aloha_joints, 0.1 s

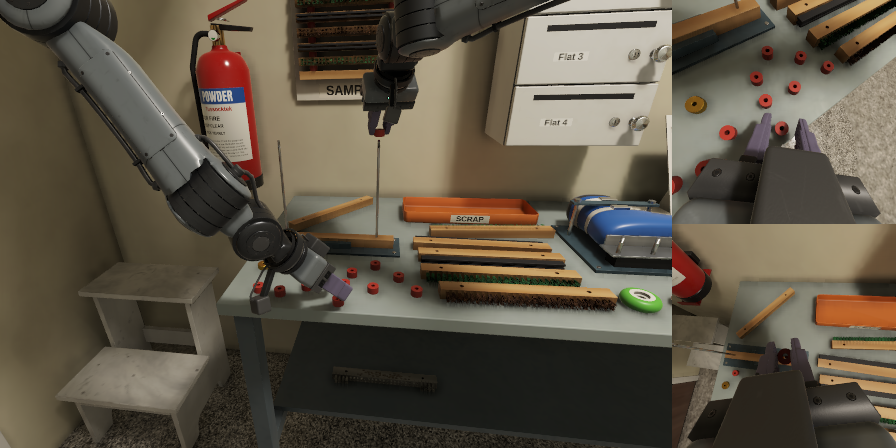R joints -30 37 -56 126 46 -36 4, 236 -122 286, 65 18 -74, 26 -97 0, 21. L joints -22 6 -80 52 38 3 13, 3 -57 42, 47 -47 -74, -71 -71 0, 36. Torso joints 691. Base. Camera -514 -140 402, 90 14 -41, 14 -99 -3
[-0.384, 0.110, -1.390, 0.900, 0.656, 0.046, 0.234, 0.38, -0.515, 0.649, -0.978, 2.194, 0.805, -0.632, 0.070, 0.22, 0.691, 0.000, 0.000, 0.000]

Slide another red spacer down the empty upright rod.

[-0.366, 0.051, -1.369, 0.783, 0.637, 0.095, 0.258, 0.38, -0.516, 0.649, -0.978, 2.194, 0.805, -0.632, 0.071, 0.13, 0.691, 0.000, 0.000, 0.000]
